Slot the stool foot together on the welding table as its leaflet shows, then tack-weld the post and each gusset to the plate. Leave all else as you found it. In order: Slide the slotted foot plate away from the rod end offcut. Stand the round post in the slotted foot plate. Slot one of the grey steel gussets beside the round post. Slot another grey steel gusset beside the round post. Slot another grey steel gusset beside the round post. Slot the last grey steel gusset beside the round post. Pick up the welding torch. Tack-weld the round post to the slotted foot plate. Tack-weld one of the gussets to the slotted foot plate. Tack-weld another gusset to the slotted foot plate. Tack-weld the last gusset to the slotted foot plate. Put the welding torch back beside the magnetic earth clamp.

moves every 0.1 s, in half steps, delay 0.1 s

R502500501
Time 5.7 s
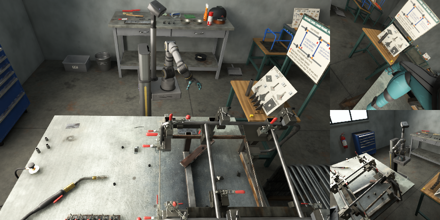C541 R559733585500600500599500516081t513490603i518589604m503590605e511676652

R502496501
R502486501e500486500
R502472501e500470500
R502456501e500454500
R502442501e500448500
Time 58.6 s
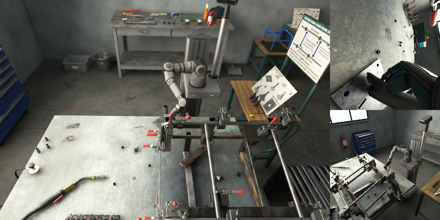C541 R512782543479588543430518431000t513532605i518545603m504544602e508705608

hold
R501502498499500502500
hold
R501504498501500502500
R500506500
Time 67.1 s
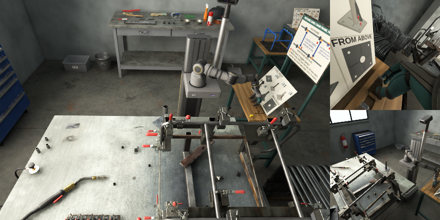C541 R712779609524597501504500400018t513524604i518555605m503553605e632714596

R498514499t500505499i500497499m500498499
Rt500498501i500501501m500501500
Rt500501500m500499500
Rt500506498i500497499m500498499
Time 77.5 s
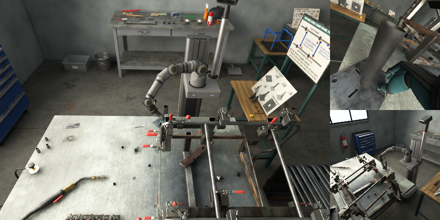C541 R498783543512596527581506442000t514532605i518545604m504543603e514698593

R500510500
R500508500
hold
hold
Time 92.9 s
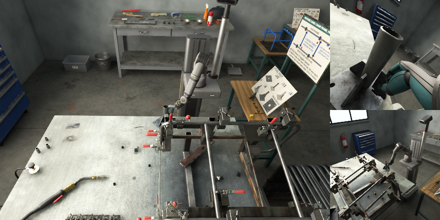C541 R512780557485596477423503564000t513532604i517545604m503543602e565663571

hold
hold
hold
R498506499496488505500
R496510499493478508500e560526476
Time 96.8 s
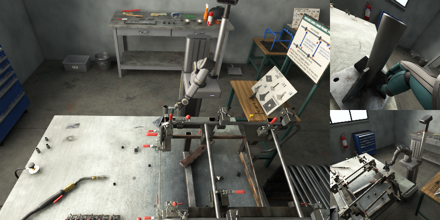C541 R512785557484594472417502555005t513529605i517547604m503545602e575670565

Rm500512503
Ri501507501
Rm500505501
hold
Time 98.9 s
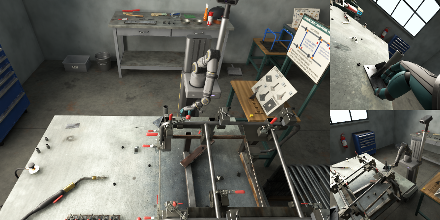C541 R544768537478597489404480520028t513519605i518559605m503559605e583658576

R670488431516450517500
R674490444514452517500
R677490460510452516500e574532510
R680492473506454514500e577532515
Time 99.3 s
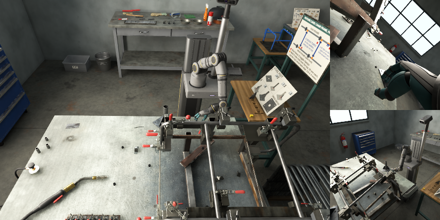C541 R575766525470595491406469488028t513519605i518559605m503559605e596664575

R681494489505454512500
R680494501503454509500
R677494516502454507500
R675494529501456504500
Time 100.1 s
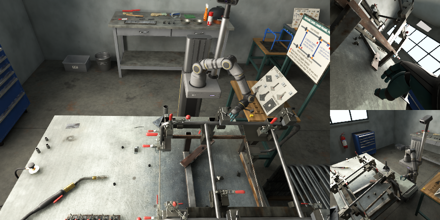C541 R631764530469592477425462446028t513519605i518559605m503559605e615672583

R653498589500458494500
R647498599500458492500
R640498610503460490500
R634500616504460489500
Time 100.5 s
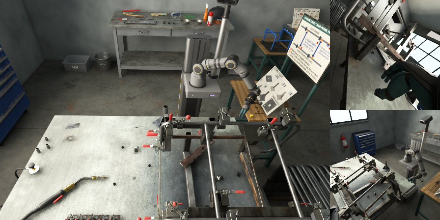C541 R657764544478593471439464429028t513519605i518559605m503559605e624676592

R625500624506460487500
R617502632507460485500
R607502642509460486500
R599502647509460484500
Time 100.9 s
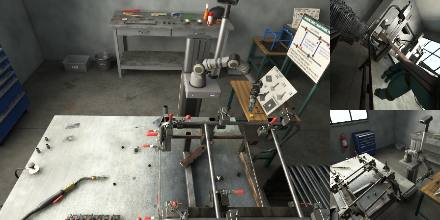C541 R678764565491595470455470416028t513519605i518559605m503559605e629679601

R589502653511462485500
R582504655514462483500
R570504660517462484500e511504560
R558504664520462483500e507498561
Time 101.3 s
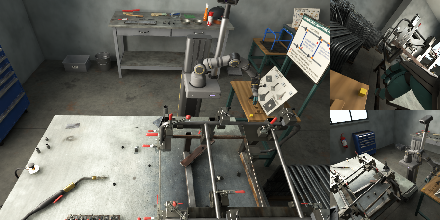C541 R694765590506597476472478407028t513519605i518559605m503559605e633680610

R547504669522464484500
R540506671522464484500
R540510665521466486500
R539516652521468486500
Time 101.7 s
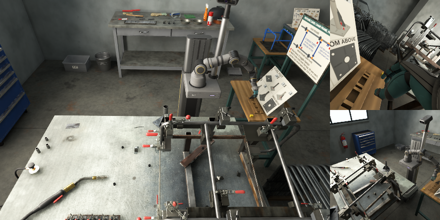C541 R703766618518598490491491401028t513519605i518559605m503559605e634681620

R536524609516476490500
R528526565511486493500
R519522527
hold
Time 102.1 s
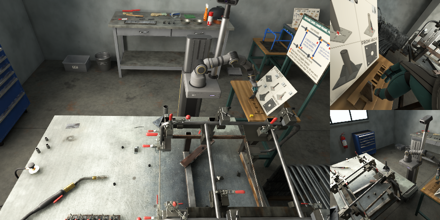C541 R709770636524597500503499400028t513519605i518559605m503559605e636687627

hold
R501500498
hold
hold
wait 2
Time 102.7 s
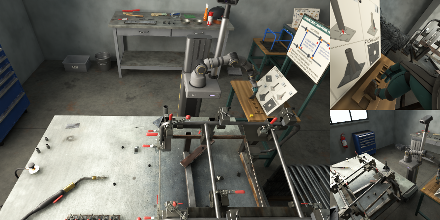C541 R710771637524597501503500400028t513519605i518559605m503559605e636688628

hold
R497498497
R497498495
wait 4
R501506498t500506500i500496500m500496500
R504516499
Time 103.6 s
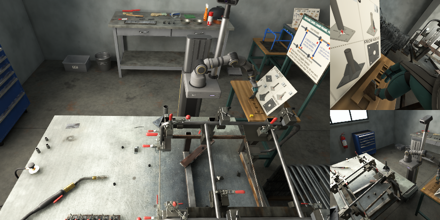C541 R710771636524597501503500400028t513519605i518559605m503559605e636687627

R509530499i500495500m500495500
R511540499t500503499i500499500m501500500
R507546498t500508498i500496499m501498499
R502546499t500502499i500499500m501500500
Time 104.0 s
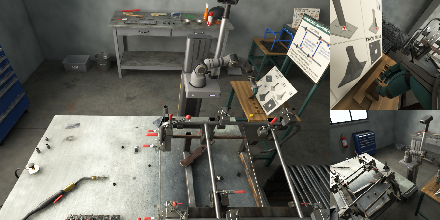C541 R711775636524597501503500400018t513525605i518555605m503555605e637692629

R501538498t500507498i500495499m500497499
R498526499t501510497i500493498m500496499
R498514499t501512496i499492497m500495499
Rt499494502i500503501m500501501
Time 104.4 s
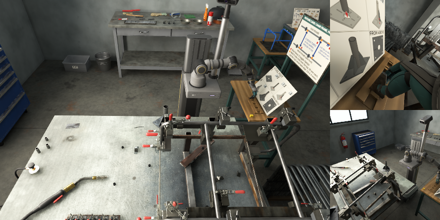C541 R712782636524597501503500400008t513531603i518551604m504553604e637697630

Rt499489503i500505502
R499500498t498487503i500506502
Rt499494502i500502501
Rt500499500
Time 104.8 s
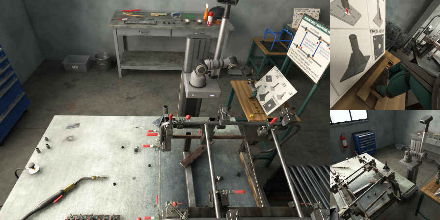C541 R712783637524597501503500400015t513526604i518554605m504553605e637698630

Rt500508499i501493499m500493498
Rt501510499
Ri500493498
Rt501509499i499493498m500494498
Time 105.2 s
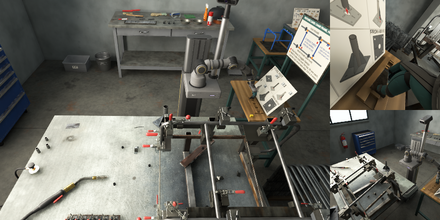C541 R712783636524597501503500400006t513530604i518549605m504548604e637698630

Rt501508498i499493498m500494498
Rt501512497m500494498
Rt501514495i500492497m500493497
Rm500493496
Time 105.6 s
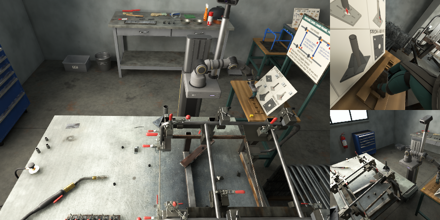C541 R712783637524597501503500400001t513532605i518546604m504545603e637698630

hold
Rm500492496
Ri498492497m501493496
hold
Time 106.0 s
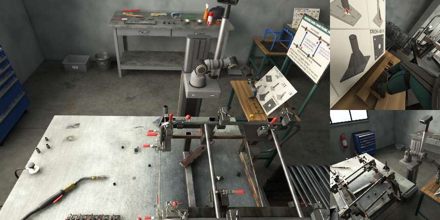C541 R712783637524597501503500400000t513533605i519546604m502545603e637698630

hold
R498492499
R496482499
R486466498
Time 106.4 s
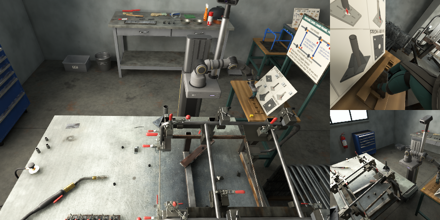C541 R712783637524597501503500400000t513532605i517545604m504545603e637698630

R472454487
R456450445500502500500
R447452394500506500500e477404432
R445458351500508500500e470406420
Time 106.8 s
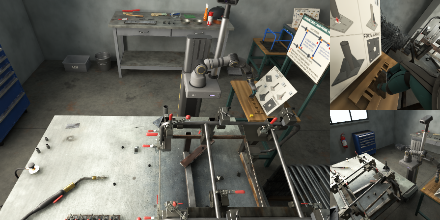C541 R706775630525597501503500400000t513532605i517546604m504544602e635685623

R447464331500510500500e463418416
R447468325501510502500e460430419
R445470324501510502500
R435468330502510501500
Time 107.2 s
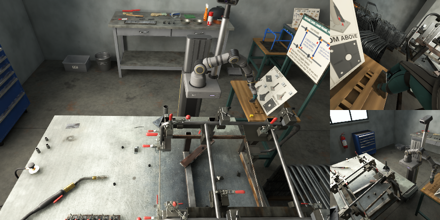C541 R698770602525597500497501400000t513532605i517546604m504544602e629672610

R425468335500512500500
R415468340500512500500
R406470344500512500500
R398470349500512500500
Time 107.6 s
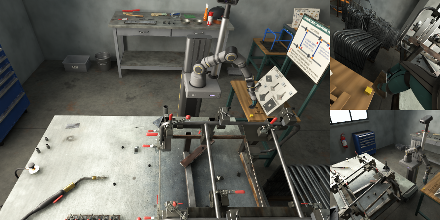C541 R687766579525597499492501400000t513532605i517546604m504544602e622665602

R390468353500512500500
R381468363500512500500
R372468371500512500500
R365468379500512500500
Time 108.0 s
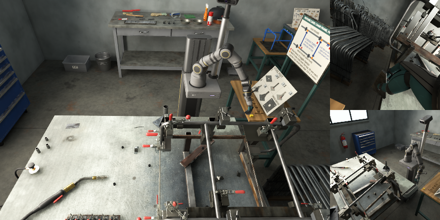C541 R667760553525597497485501401000t513532605i517546604m504544602e607655595

R359468388500512500500
R352468396500512500500
R347468405500514500500
R340468415502514501500
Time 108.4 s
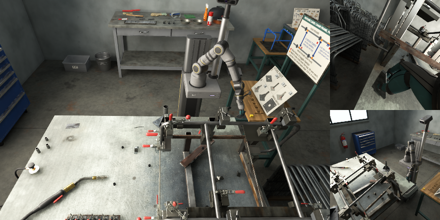C541 R646756537525597496479501402000t513532605i517546604m504544602e598651594

R335468424502514501500
R331468436500514500500
R328468445500516500500
R325468457500516500500
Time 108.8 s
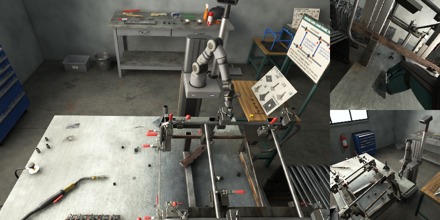C541 R620750525525597494471501404000t513532605i517546604m504544602e587646596

R322468466500516500500
R320468479500514500500
R321470489500514500500
R332472501500514500500
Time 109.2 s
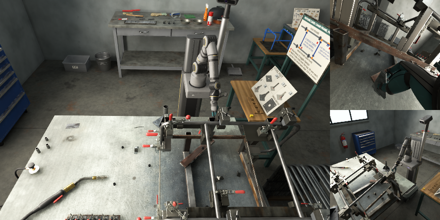C541 R591745519525597492463502407000t513532605i517546604m504544602e578643600

R345476509502514501500
R350478519502514501500e454494528
R341478527500514500500e455496530
R329474538500516500500e461496532
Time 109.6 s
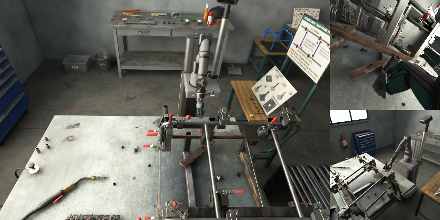C541 R562741521524597491456503410000t513532605i517546604m504544602e569641606

R322472550500516500500
R327474560500516500500
R332476572500516500500
R337478582501516498500
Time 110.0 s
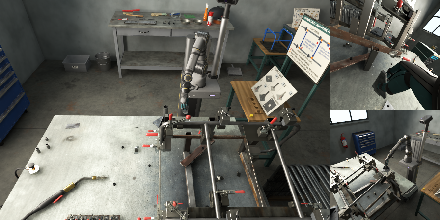C541 R537737529524596489449503414000t513532605i517546604m504544602e566640609

R342478592501516498500
R349478602500516500500
R357480611500516500500
R370494611502516501500
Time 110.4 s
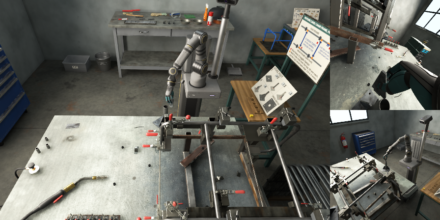C541 R512733544524596486441503419000t513532605i517546604m504544602e562640612

R389524598502514501500
R419560573502510501500
R456590541
R485608514
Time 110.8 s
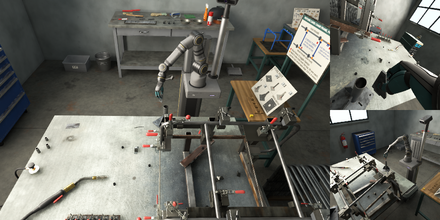C541 R494740560523596485436503423000t513532605i517546604m504544602e552643610

R502616499
R509620492
R509620490
R509620490
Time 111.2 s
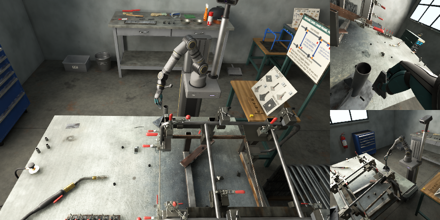C541 R494757560523596485436503424000t513532605i517546604m504544602e543648605

R509618490
R511604491
R511578491
R509548492
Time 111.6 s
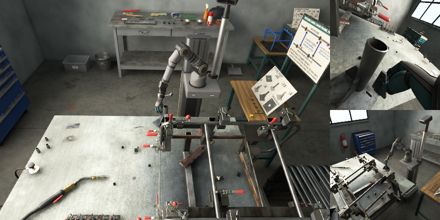C541 R495776558523596485435504424000t513532605i517546604m504544602e532658599

R506524494
R504510495
hold
R501502498
